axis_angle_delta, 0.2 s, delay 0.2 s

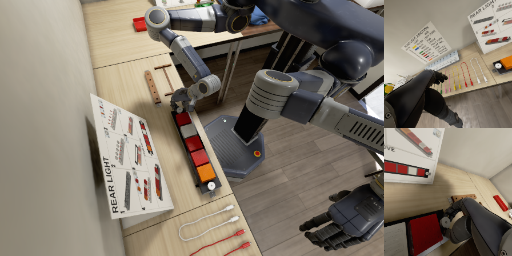R 395 -152 49, 1 0 -100, 45 -89 0, 18, tips 13 30 124, 25 63 125, 7 62 124, -10 43 56, -22 42 51. L 402 439 298, 0 0 -100, -100 0 0, 96, tips 15 12 123, 21 -106 124, 4 -106 125, -13 -107 122, -28 -104 102. Base. Camera 693 272 792, -33 -36 -87, -79 61 4

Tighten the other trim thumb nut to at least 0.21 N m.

right position: -0.3 -0.3 0.1; rotation: -0.50 0.78 -0.36 0.6; gripper: 0.4; thumb: 0.1 0.4 -0.1; index: -0.1 -0.2 0.0; middle: 0.0 -0.2 -0.1; ring: 0.0 0.0 0.0; little: 0.0 0.0 0.0
left position: 0.0 -0.1 0.1; rotation: 0.94 -0.34 -0.04 0.1
base: 0.0 0.0 0.0
